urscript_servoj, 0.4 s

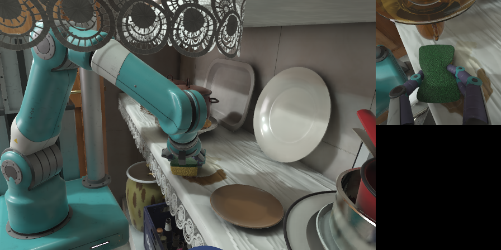R joints -39 18 102 14 93 -58, 221 323 23, -55 41 -73, 59 81 1, 38, tips 0 -29 122, 10 22 124, -10 24 124. Torso joints 329. Camera 717 7 307, -80 51 -31, 52 85 5
servoj([-0.6791, 0.3076, 1.7716, 0.2526, 1.6255, -1.0192])
rq_move(163)
set_thumb([0.000, -0.029, 0.122])
set_index([0.010, 0.022, 0.124])
set_middle([-0.010, 0.024, 0.124])
set_torso([0.329])

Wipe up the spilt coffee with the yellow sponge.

servoj([-0.6138, 0.3449, 1.7176, 0.1940, 1.6945, -1.0795])
rq_move(199)
set_thumb([0.000, -0.024, 0.122])
set_index([0.010, 0.015, 0.123])
set_middle([-0.010, 0.015, 0.123])
